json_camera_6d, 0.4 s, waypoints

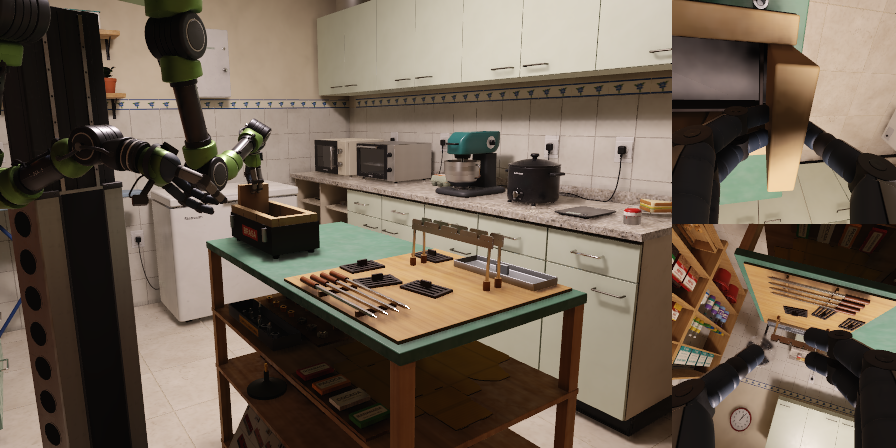R -234 -45 989, 76 52 39, -55 19 82, 34, tips 0 -26 146, 12 25 147, -12 25 147. L -307 -134 1922, 0 92 40, -52 -34 78, 20, tips 0 19 144, 12 -18 146, -12 -18 146. Base. Camera 440, -2 -98 -20
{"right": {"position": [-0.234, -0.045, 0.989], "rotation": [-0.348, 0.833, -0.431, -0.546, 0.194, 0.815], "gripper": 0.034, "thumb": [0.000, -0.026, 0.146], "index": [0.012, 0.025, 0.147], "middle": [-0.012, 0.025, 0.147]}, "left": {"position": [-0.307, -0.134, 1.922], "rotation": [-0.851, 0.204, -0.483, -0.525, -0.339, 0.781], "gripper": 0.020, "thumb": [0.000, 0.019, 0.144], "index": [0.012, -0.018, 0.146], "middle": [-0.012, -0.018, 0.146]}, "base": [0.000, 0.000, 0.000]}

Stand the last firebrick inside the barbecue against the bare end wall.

{"right": {"position": [-0.234, -0.045, 0.989], "rotation": [-0.348, 0.833, -0.430, -0.546, 0.193, 0.815], "gripper": 0.034, "thumb": [0.000, -0.026, 0.146], "index": [0.012, 0.025, 0.146], "middle": [-0.012, 0.025, 0.147]}, "left": {"position": [-0.309, -0.093, 1.931], "rotation": [-0.850, 0.222, -0.478, -0.527, -0.338, 0.779], "gripper": 0.005, "thumb": [0.000, -0.001, 0.136], "index": [0.012, 0.002, 0.137], "middle": [-0.012, -0.001, 0.139]}, "base": [0.000, 0.000, 0.000]}
